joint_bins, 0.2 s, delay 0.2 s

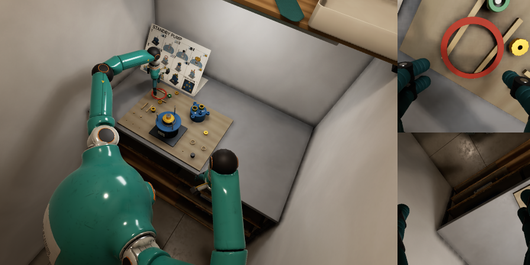R joints -5 140 77 104 -39 104 154, 325 -180 358, 0 0 -100, 0 100 0, 126, tips 0 -75 146, 12 74 147, -12 74 147. L joints 93 100 -81 67 -72 81 -130, 472 622 72, 1 -1 -100, -48 -88 0, 86, tips 0 55 146, 12 -47 146, -12 -48 147. Torso joints 400. Base. Camera 72 -377 1145, 36 45 -82, 87 -49 11

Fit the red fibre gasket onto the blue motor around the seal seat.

128 128 128 128 128 128 128 255 128 128 128 128 128 128 128 128 128 126 129 128 127 129 127 162 112 128 123 125 128 134 126 128 133 124 128 128 128 128
